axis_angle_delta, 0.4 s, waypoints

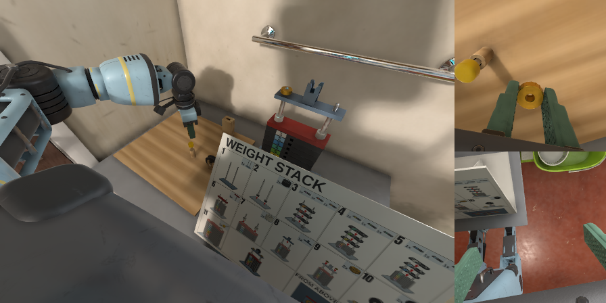R 280 -292 368, -1 0 -100, 0 -100 0, 110. L 548 379 78, 1 0 -100, 68 73 1, 26. Base. Head 27 48. Camera 173 36 514, 60 30 -74, 45 -89 0

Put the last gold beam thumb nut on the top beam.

right position: 0.0 0.0 0.0
left position: 0.5 -6.9 11.6; rotation: 0.01 0.01 1.00 25.0; gripper: 0.0
base: 0.0 0.0 0.0
